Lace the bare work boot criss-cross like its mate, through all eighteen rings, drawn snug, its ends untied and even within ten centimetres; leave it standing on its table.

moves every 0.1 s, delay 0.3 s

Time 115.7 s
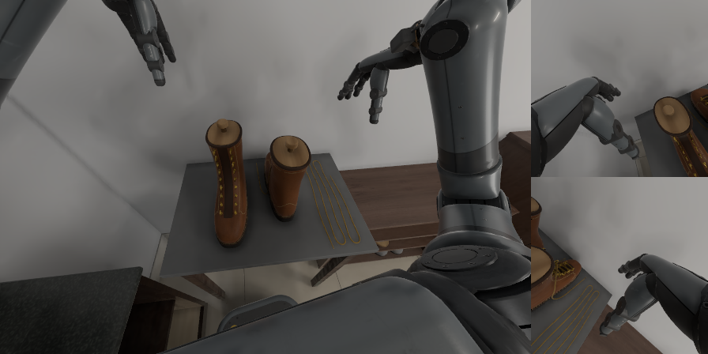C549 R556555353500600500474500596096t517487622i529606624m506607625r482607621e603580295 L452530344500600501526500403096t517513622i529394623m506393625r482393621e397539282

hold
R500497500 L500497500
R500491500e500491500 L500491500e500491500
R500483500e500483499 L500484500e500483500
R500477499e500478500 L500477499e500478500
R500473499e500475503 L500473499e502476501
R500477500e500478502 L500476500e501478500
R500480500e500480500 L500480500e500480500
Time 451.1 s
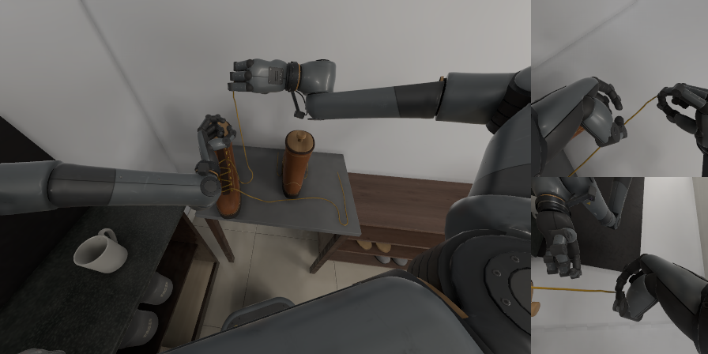C549 R480549371416520550447459426000t517538608i524551610m506544565r487542558e596531307 L473574364568479570573523436003t517467607i525439609m506456575r487460567e395545281

hold
hold
hold
hold
hold
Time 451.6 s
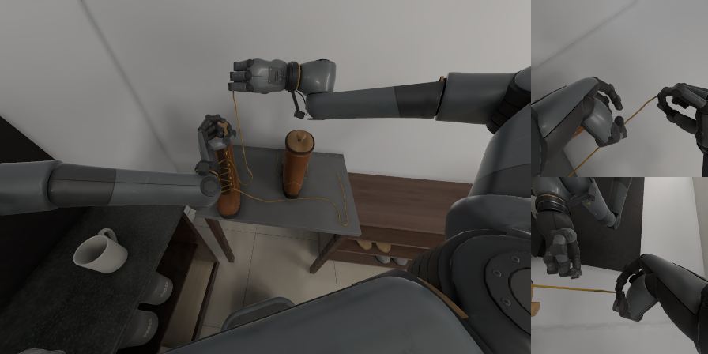C549 R480549371416520550447459426000t517538608i524551610m506544565r487542558e596531307 L473574364568479570573523436003t517467607i525439609m506456575r487460567e395545281

hold
hold
hold
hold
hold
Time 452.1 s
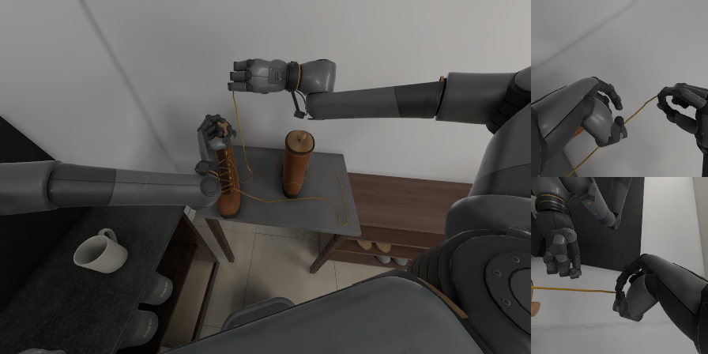C549 R480549371416520550447459426000t517538608i524551610m506544565r487542558e596531307 L473574364568479570573523436003t517467607i525439609m506456575r487460567e395545281

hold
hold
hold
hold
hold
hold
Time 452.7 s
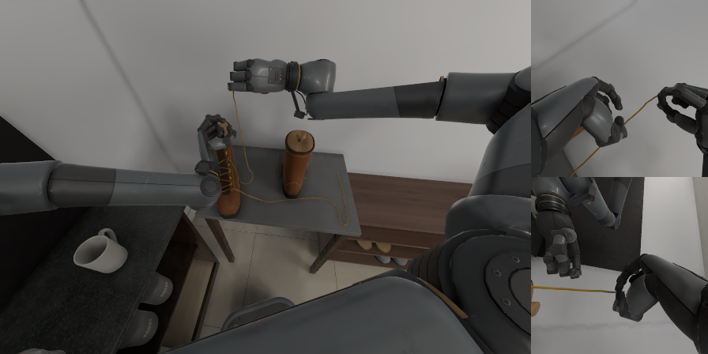C549 R480549371416520550447459426000t517538608i524551610m506544565r487542558e596531307 L473574364568479570573523436003t517467607i525439609m506456575r487460567e395545281

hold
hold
L503499504
L506498509
R500500500 L509497513
L511496516
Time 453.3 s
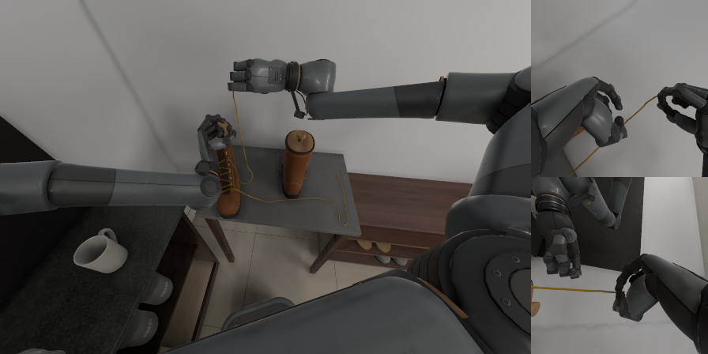C549 R480549371416520550447459426000t517538608i524551609m506544565r487542558e596531307 L473574364568479570573523436003t517467607i525439609m506456575r487460567e395545281

L511496515499499500500e513498510
L509496511
L506497506
L503498503
hold
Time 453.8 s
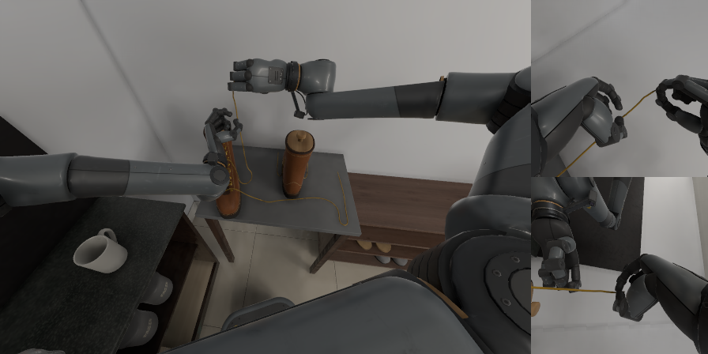C549 R480548371416520550447459426000t517538608i524551609m506544565r487542558e596531307 L478572371568479570573523436003t517467607i525439609m506456575r487460567e400545285

L500500500
hold
hold
hold
Lt500498500i500503500
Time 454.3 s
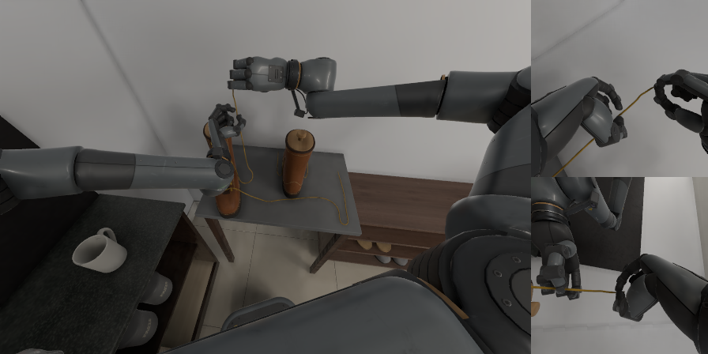C549 R480548371416520550447459426000t517538608i524551609m506544565r487542558e596530307 L480571373568479571574523436003t517467607i525439609m506456575r487460567e402544286

Lt500496500i499505500
hold
Lt500496500i499505500
Li499505500
Lt500497500i499505500
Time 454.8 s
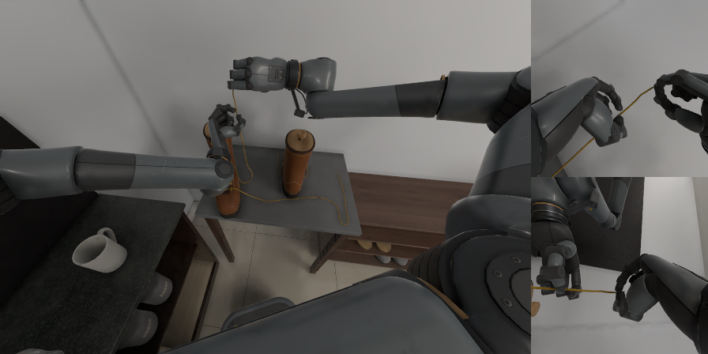C549 R480548371416520550447459426000t517538608i524551609m506544565r487542558e596530307 L479571373568479571574523436000t517466607i525442609m506456575r487460567e402544286

Lt500497500i499505499
Lt500496500i499505499
Lt500495499i499505498
Lt500495499i500502499
Lt501497498i500503498
